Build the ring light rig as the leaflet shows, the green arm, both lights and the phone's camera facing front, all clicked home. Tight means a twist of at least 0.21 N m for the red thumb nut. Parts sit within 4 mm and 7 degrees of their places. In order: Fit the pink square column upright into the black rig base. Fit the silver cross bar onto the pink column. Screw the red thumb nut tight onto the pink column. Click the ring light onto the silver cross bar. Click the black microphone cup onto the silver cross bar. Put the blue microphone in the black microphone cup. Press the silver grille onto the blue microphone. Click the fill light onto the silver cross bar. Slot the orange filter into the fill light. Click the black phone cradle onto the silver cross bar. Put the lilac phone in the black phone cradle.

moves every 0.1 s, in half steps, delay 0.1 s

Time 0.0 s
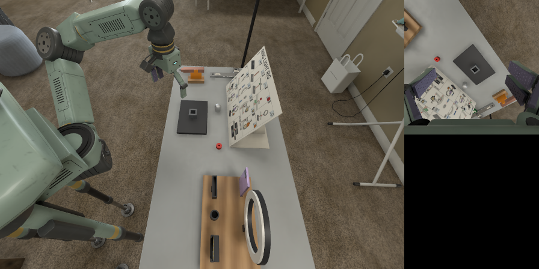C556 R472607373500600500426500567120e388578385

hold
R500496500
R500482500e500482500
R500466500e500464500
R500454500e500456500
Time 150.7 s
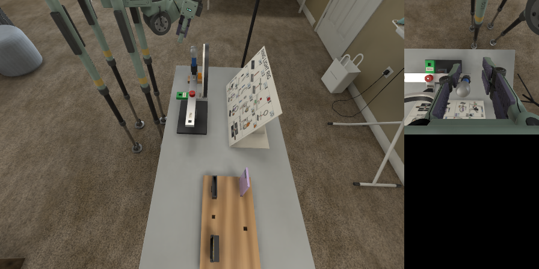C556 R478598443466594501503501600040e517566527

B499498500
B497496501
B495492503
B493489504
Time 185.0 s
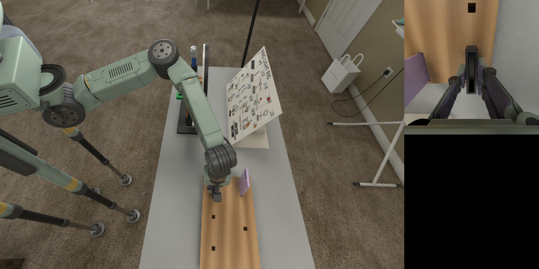C556 R513666302501600500400501504017e471585380

hold
R500484500
R499466502
R495450506
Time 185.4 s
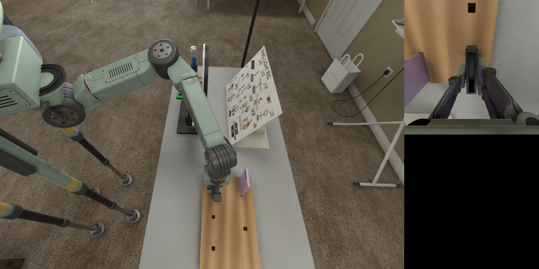C556 R513665302501600500400501504017e470584380

R485444513
R457446533501500503500
R429454554e461486570
R411456568e450494589
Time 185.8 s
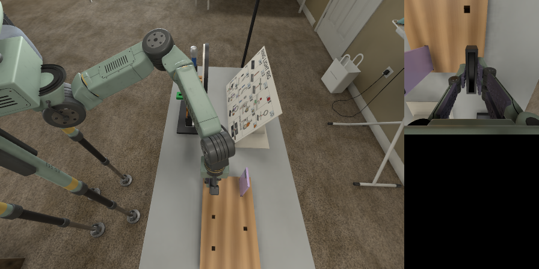C556 R506652307501600500400501504017e464577390

R405460571e441490589
R405460571e439506588
R403460575e431508586
R402460577e418496580
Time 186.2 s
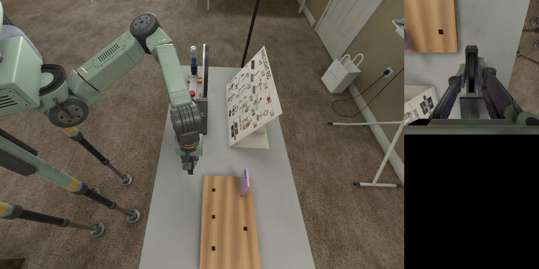C556 R488644321501600500400501504017e454577405

R408460575501498503500
R418462576
R431464582
R452466590
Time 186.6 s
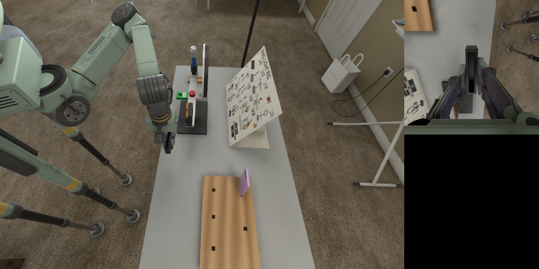C556 R468635337501600500400501504017e434576421

R471466595e396510549
R493468601e401508538
R512472604501500503500
R529476608
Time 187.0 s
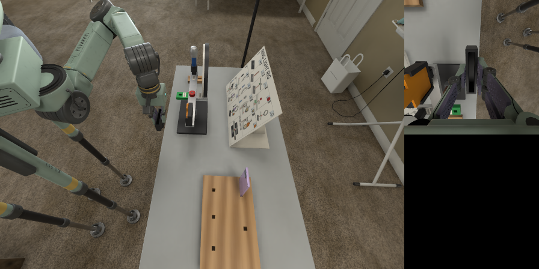C556 R460627358501600500400501503017e410578433

R544476615e437494509
R549474618e451480500
R549476613e472496502
R545490600e486502502
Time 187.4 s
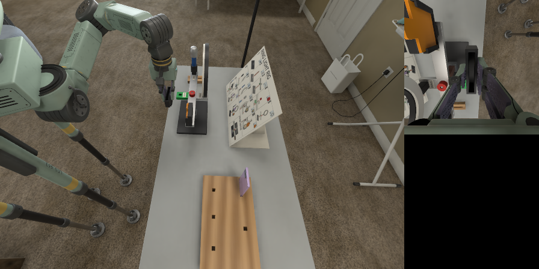C556 R468622383499600499400499504017e397579435

R536504582e489496499
R521516548
R508526520
R503520504
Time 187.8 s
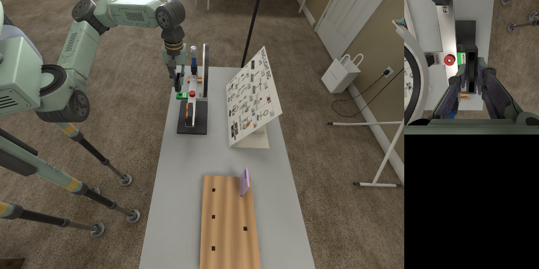C556 R475623400499600500400499504017e395580436

R502508501
hold
hold
R500508500
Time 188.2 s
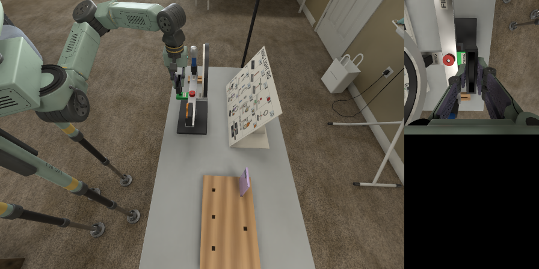C556 R476625400500600500400500504017e395581436

R501516498
R501520498
R500520500
R500520500
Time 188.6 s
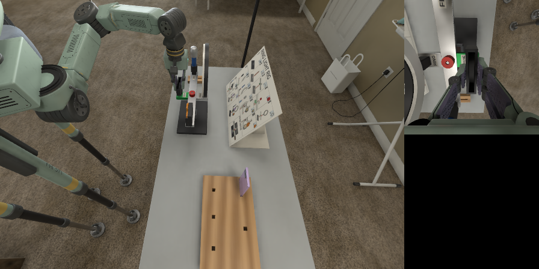C556 R476628400500600500400500503017e395583437

R500518500
R500510500
hold
hold
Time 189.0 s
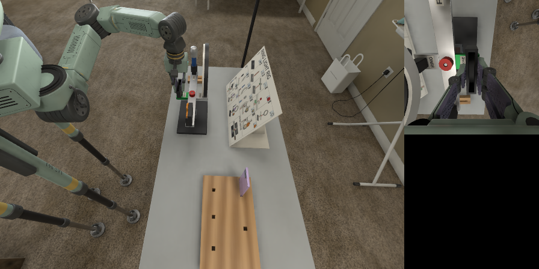C556 R476631400500600500400500504017e395584437

R500512500
R500520500
R500528500
R503534499
R503536499
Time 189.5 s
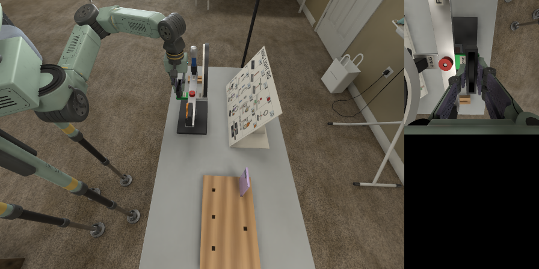C556 R476631400500600500400500503017e395584437

R503534499
R503526499
R503518499
R503508499
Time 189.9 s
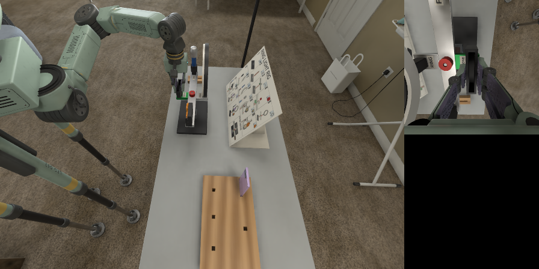C556 R476631400500600500400500503017e395584437

R501500498
R501498498
hold
hold
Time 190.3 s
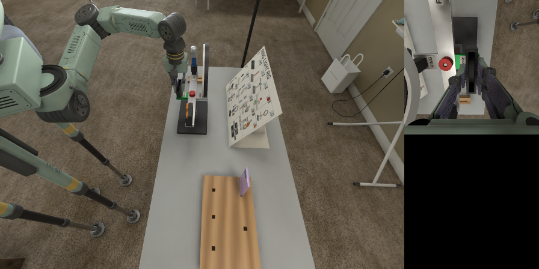C556 R476631400500600500400500503017e394584437

R501498498500500500517
hold
hold
hold
hold
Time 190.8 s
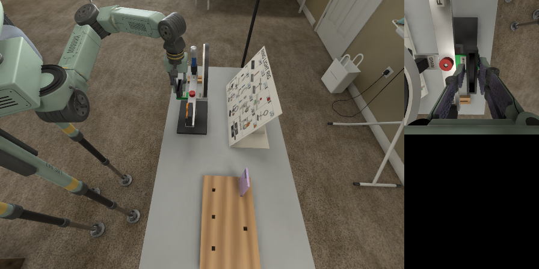C556 R476631400500600500400500504029e395584437

hold
R500492500
R502476501
R501458498
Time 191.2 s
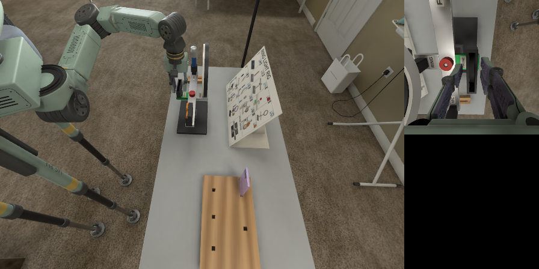C556 R476630400500600500400500503034e395584437

R498442490
R496436467
R493436432
R489436405
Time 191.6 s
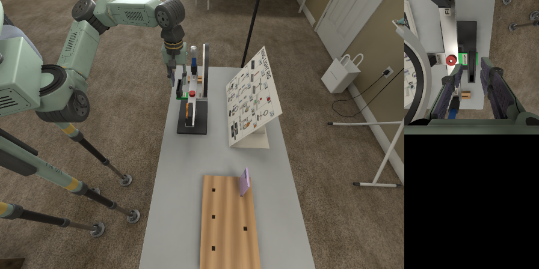C556 R475617395500600500400500503034e398575434

R488436394
R489440390
R494444390499500502500
R505454395e571468464
